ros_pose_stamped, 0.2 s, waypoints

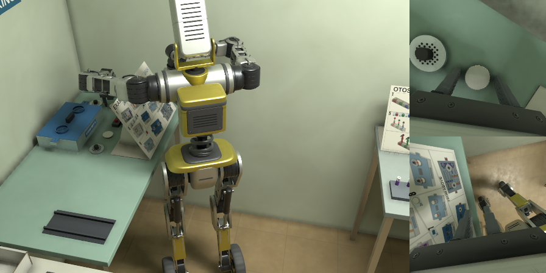R 301 40 1021, 0 0 -100, -40 -92 0, 26. L 574 334 838, 24 -5 -97, -20 -98 0, 70. Base. Camera -1438 293 2105, 78 -17 -61, -23 -97 -1
right_pose: {position: {x: 0.3005, y: 0.0399, z: 1.0213}, orientation: {x: -0.979, y: 0.205, z: 0.001, w: 0.000}}
right_gripper: {position: 0.0258}
left_pose: {position: {x: 0.5740, y: 0.3343, z: 0.8378}, orientation: {x: 0.987, y: -0.101, z: 0.122, w: 0.011}}
left_gripper: {position: 0.0696}
base: {forward: 0.0000, left: 0.0000, turn_left: 0.000}

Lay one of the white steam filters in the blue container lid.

left_pose: {position: {x: 0.5741, y: 0.3342, z: 0.8378}, orientation: {x: 0.987, y: -0.101, z: 0.122, w: 0.011}}
left_gripper: {position: 0.0476}
base: {forward: -0.0001, left: 0.0000, turn_left: 0.000}
